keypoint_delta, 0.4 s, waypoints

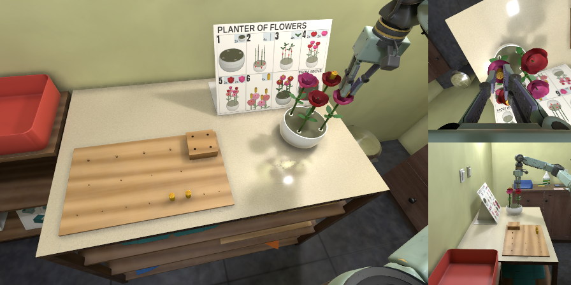R 380 382 471, 0 100 1, -99 0 16, 13. Base. Camera 629, 5 81 59, 100 -6 0

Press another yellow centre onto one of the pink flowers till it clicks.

R499504504489500498515500494 B500500500
